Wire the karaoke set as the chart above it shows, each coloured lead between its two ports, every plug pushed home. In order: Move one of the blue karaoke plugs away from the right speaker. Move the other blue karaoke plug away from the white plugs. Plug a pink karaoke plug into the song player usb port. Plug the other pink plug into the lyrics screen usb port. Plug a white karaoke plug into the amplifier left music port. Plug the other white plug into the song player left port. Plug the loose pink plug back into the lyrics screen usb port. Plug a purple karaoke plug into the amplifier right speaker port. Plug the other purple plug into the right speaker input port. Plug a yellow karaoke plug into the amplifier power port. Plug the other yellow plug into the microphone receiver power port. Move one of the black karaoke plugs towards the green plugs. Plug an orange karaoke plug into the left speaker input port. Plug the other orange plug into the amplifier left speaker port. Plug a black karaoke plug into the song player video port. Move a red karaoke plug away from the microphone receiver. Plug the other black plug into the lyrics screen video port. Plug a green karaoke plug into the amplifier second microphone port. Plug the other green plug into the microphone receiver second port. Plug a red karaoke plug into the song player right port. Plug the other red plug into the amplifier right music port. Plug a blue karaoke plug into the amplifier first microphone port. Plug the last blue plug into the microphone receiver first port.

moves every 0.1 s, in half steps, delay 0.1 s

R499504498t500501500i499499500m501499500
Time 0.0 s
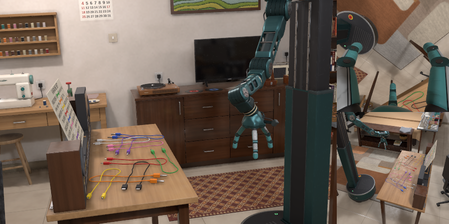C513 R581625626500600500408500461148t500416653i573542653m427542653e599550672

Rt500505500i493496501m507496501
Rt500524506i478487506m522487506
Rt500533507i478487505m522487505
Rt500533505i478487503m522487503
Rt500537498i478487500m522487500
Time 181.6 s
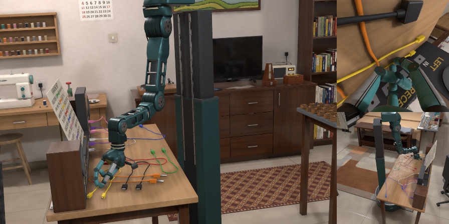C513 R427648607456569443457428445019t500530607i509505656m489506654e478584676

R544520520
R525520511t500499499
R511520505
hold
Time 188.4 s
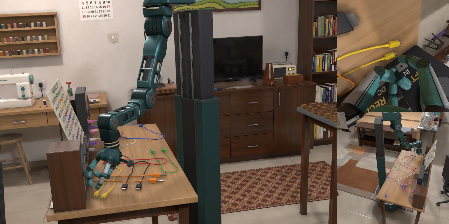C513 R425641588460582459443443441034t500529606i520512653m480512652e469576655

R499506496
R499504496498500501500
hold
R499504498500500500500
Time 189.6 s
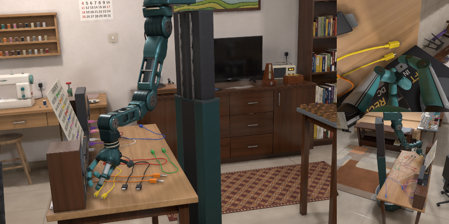C513 R425641587460582459443442441034t500529606i520512653m480512652e470577658

hold
hold
hold
R499504496
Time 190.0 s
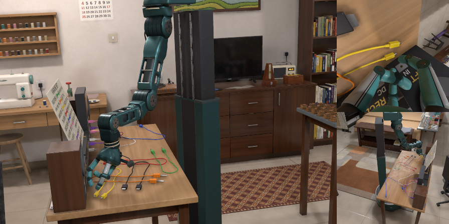C513 R425641588460582459443442441034t500529606i520512653m480512652e470577658

hold
hold
Ri502501500m498501500
hold
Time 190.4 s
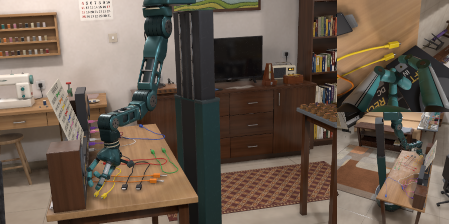C513 R425641587460582459443443441034t500529606i520512653m480512652e470577658

R500502500
hold
hold
hold
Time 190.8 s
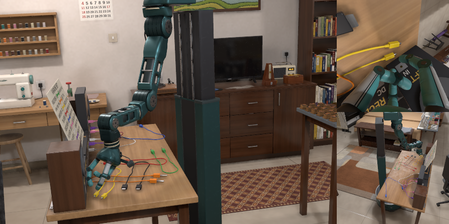C513 R425641588460582459443443441037t500529606i522513653m478513652e470577658

hold
hold
hold
R500510497500510500500
R502518499500518500500
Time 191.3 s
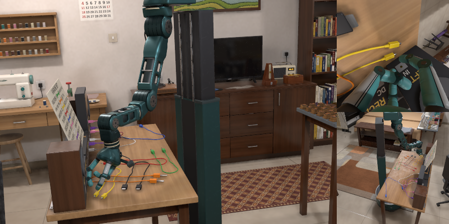C513 R425641587460582459443443441037t500529606i522513653m478513652e470577658

R503526498500520500500
R502528496500518500500
R500528497502512499500
R502524499
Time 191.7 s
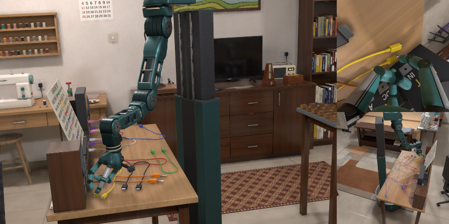C513 R426645587455582464436442449037t500529606i522513653m478513652e470576656

R500516500
hold
hold
hold
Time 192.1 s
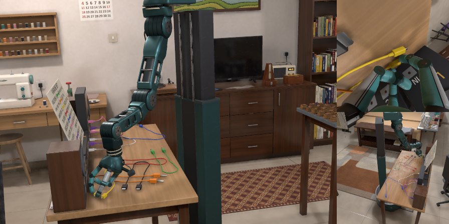C513 R426648588454582466435443450037t500529606i522513653m478513652e470576655

hold
Ri492495500m509495500
Ri483490493m517490493
Ri481489490m519489490
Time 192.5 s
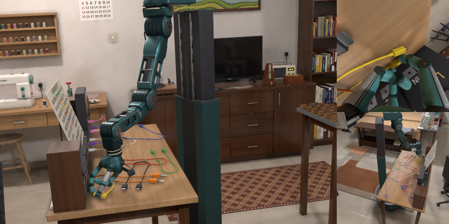C513 R426648588454582466435443450031t500529606i519511653m481511652e470576655

Ri481489488m518489488
Ri482490487m518490487
hold
hold
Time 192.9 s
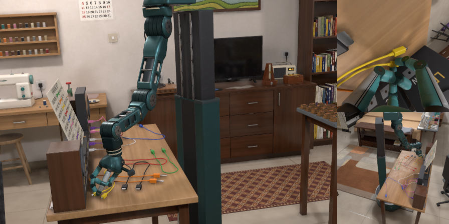C513 R426648588454582466435443450020t500529606i512507649m490506648e470576655

Rt500500499
Rt500500498
hold
hold
R502502499
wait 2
R499480498
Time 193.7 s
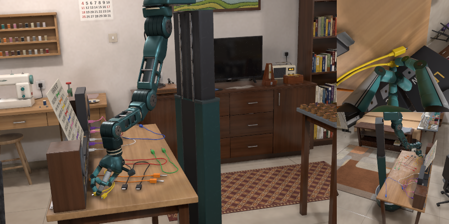C513 R426648588454582466435443450020t500529604i512507649m490506648e470576655

R501458504500502500500
R507454530500506500500
R512462561500512500500
R514472587500518500500
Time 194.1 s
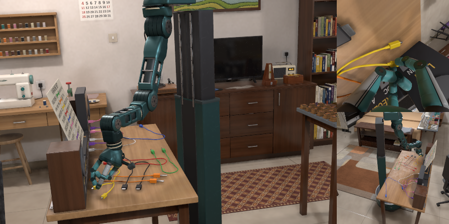C513 R426641590454582466434443451020t500529605i512507649m490506648e472578659

R516482603500522500500
R507490611502526499500
R497492611502526499500
R487494611503526500500
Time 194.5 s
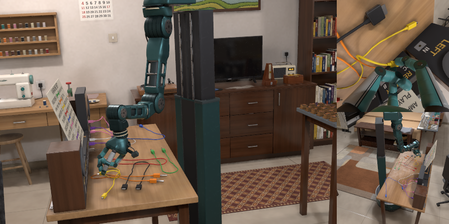C513 R429636608451582472428443460020t500529604i512507649m490506647e479584675

R480494609503526500500
R475498605502526499500
R476502602502526499500
R476508602503524500500
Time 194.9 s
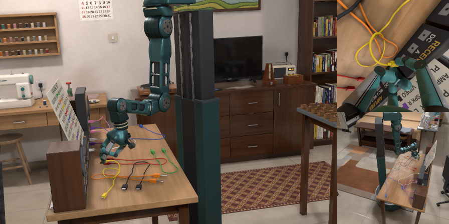C513 R425633635447583483421444476020t500529604i512507649m490506647e485586688

R475512595503524500500
R467524574503520500500
R460534547503516500500
R461538514503510500500
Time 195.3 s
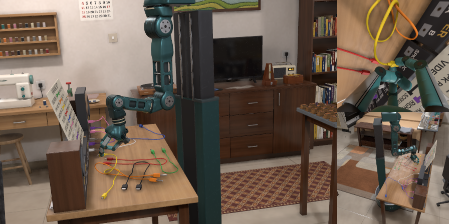C513 R420635658445583492417445490020t500529604i512507649m490506647e490586692

R467536489
R480524483
hold
hold
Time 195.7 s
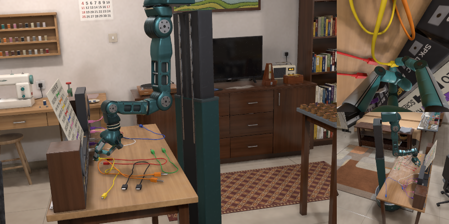C513 R414641660445583495417445493020t500529604i512507649m490506647e487586690

R498504504500500500500
R497504502
hold
hold
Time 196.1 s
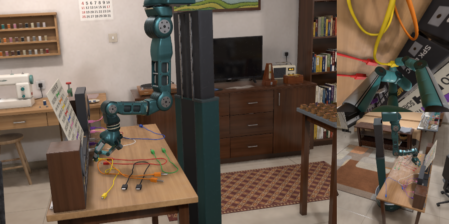C513 R413641660445583495417444493020t500529605i512507649m490506647e487586690

hold
hold
hold
hold
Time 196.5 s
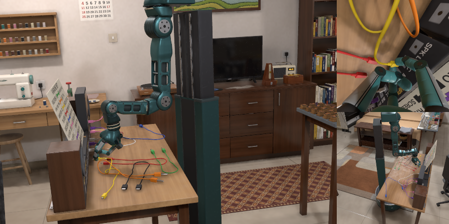C513 R413640661444583495417444493020t500529604i512507649m490506647e487586690

hold
hold
hold
hold
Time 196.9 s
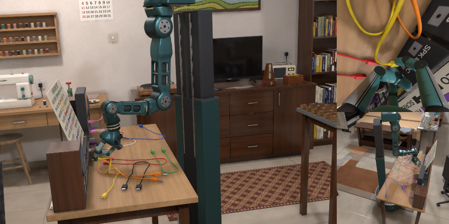C513 R413640660444583495417444492020t500529604i512507649m490506647e486586690

hold
hold
hold
hold
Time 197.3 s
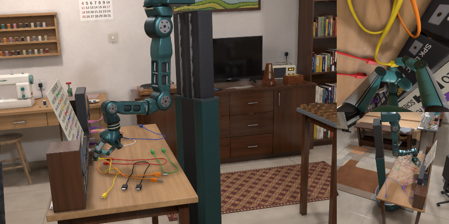C513 R413640661444583495417444493020t500529604i512507649m490506647e486586690

hold
hold
R489506495500498500500
R481508491500496500500
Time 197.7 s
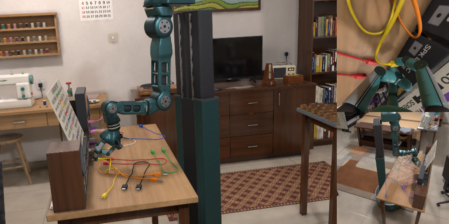C513 R413640660444583495417444493020t500529604i512507649m490506647e486586690

R478508491500496500500
R478508491
R480506493
R482506493
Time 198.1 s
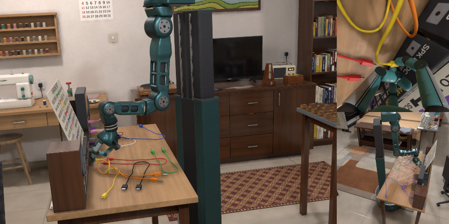C513 R410641659444583494418444491020t500529605i512507649m490506647e484586688

R486506495
R488506494
R490506493501500502500
hold
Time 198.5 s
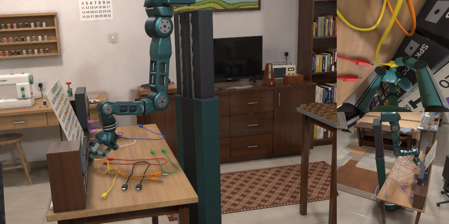C513 R409641659444583493418444491020t500529604i512507649m490506647e482586688

R491506494
R488506494
R484506492
R477508492
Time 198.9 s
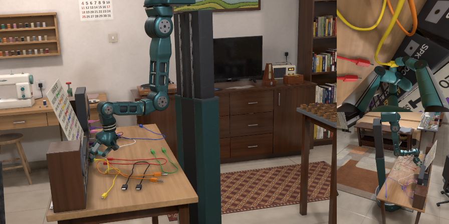C513 R408641659444583494418444490020t500529604i512507649m490506647e482586688

R473508490
R470506490
R470506490
R478508491
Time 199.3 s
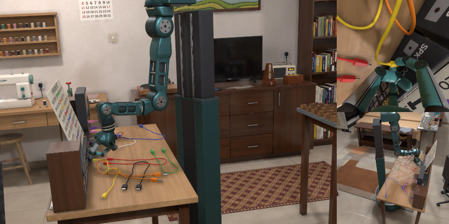C513 R407641659444583494418444490020t500529604i512507648m490506647e481585687

R487506492t500500501
R494506495
R501504494t500500502
R506504495
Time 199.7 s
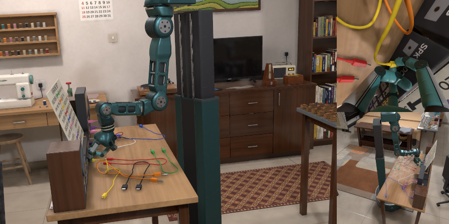C513 R407641659444583494418444490020t500529605i512507648m490506647e481585687

R508504497
hold
R505504496
hold
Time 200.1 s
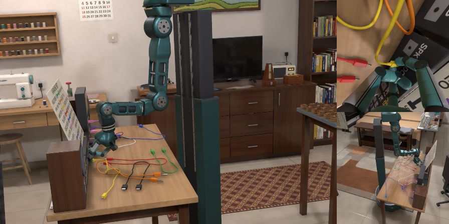C513 R407641659443582494418443491020t500529607i513507649m490506647e482586688

Rt500500498i499499497m501500497
Ri509505498m491505498
Rt500500499
Rt500500501i509505498m491505498
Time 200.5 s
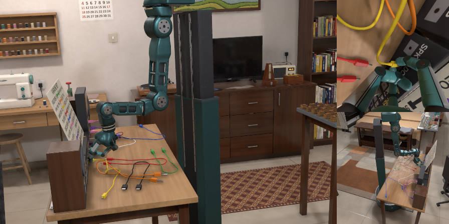C513 R408641659444582494418443490026t500529605i516509647m486508646e482586688

Rt500500502i507504503m491505503
Ri502501504m497502505
Ri497498504m502499504
Ri497498503m503498503
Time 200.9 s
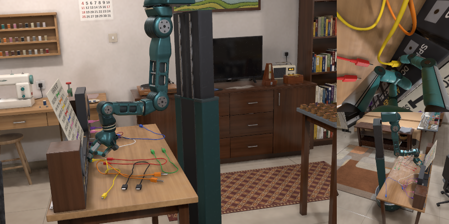C513 R408641659444582494418443490039t500529607i524514650m477513649e483586688

Rm502499503
hold
hold
hold
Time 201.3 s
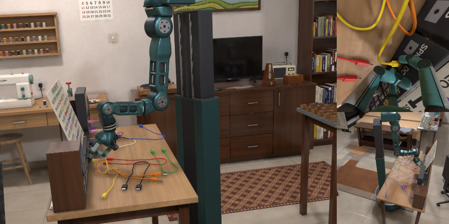C513 R408641659444582494418443490035t500529607i521512652m480512652e483586688

R508484497
R518462491500496500500
R533464461500480500500
R543478426502464499500
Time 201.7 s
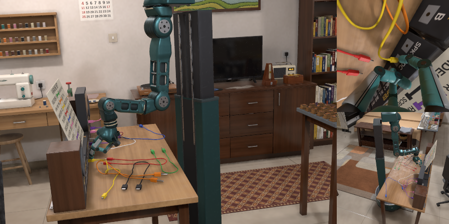C513 R411635658444582492419443488034t500529607i521512652m480512652e484586689

R545492400502452499500
R542502388499446498500
R538508383499444498500
R534508384499444498500
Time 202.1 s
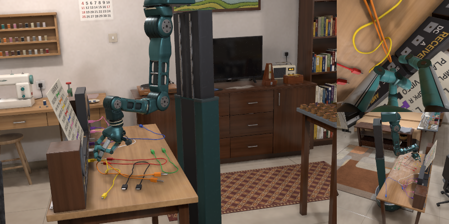C513 R421633637450582473428443461034t500529607i521512652m480512652e483586686

R530508382499444498500
R525512382499444498500
R521520380499444498500
R518526380499446498500
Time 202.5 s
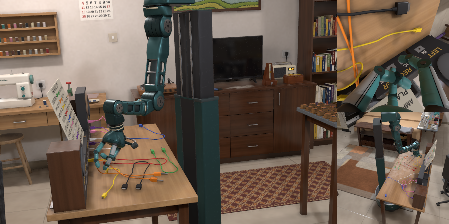C513 R429633613465582455449443435034t500529607i521512652m480512652e477584676

R514534383500448500500
R510538391500452500500
R503536413499462498500
R499530438499474498500
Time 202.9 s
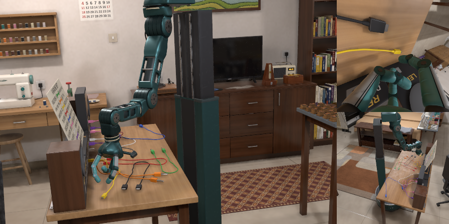C513 R432638589483582445476442422034t500529607i521512652m480512652e471578659

R500528470503486498500
hold
R498514501502500499500
hold
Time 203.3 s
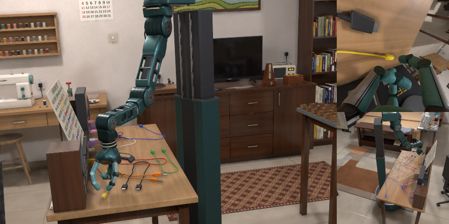C513 R433641583489583445483444419034t500529607i521512652m480512652e467574653

hold
hold
hold
hold
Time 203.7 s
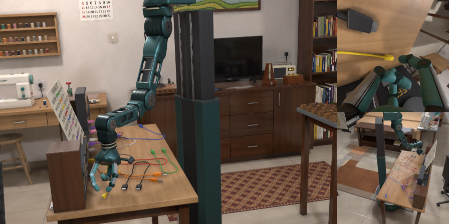C513 R432642583488582445482443419034t500529607i521512652m480512652e468576656

hold
R499498506
hold
R501504494
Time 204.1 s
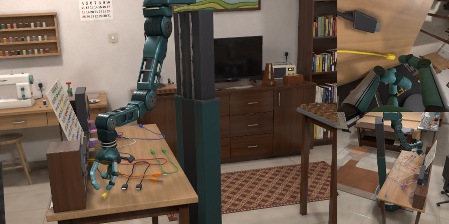C513 R432641584488582444482443420034t500529607i521512652m480512652e469577658

hold
hold
R498506491
hold
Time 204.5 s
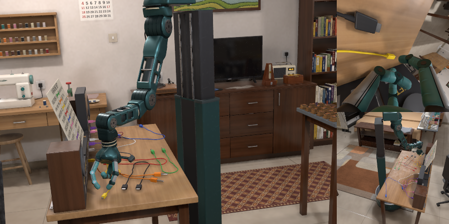C513 R433641585488582444482443420034t500529607i521512652m480512652e469576657

hold
hold
hold
hold
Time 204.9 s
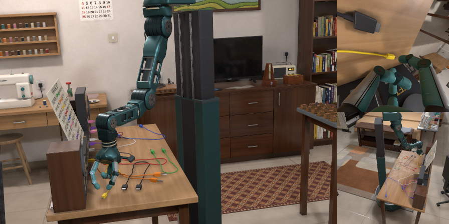C513 R433641584488582444482443420034t500529607i521512652m480512652e469576657

R499504496
hold
hold
hold
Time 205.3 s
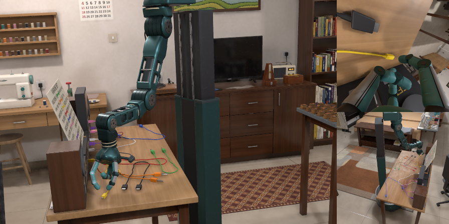C513 R433641584488582444483443420034t500529607i521512652m480512652e469576657

hold
hold
R500502503
hold
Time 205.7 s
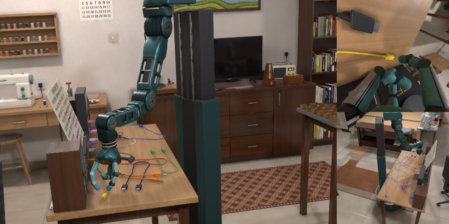C513 R433641584488582444482443420034t500529607i521512652m480512652e469577658

hold
hold
hold
hold
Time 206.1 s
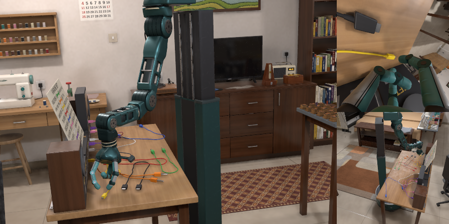C513 R433641585488582444482443420034t500529607i521512652m480512652e469577659

hold
hold
R499504496
hold
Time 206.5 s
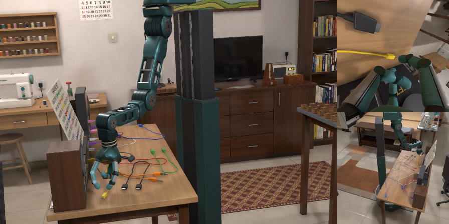C513 R433641584488582444482443420034t500529607i521512652m480512652e469577658

hold
hold
hold
hold
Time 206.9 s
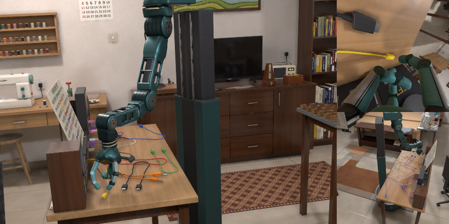C513 R433641584488582444482443420034t500529607i521512652m480512652e469577659

R500518503
R501534504
R500538503
R499532498
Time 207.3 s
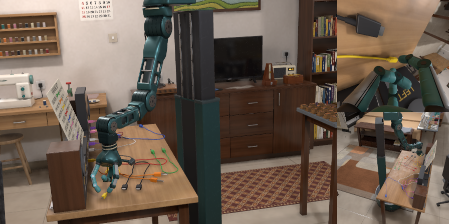C513 R433645585488582444482443420034t500529607i521512652m480512652e469577659

R499520498
hold
hold
hold
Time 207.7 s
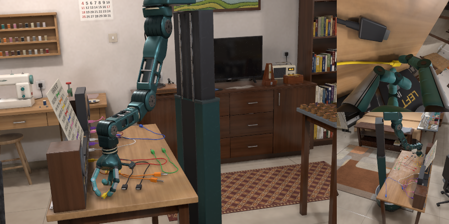C513 R433648585488582444482443420034t500529607i521512652m480512652e469577658

Ri491495500m509495500
Ri483490492m519489490
Ri481489490m519489490
Ri482490488m518490488
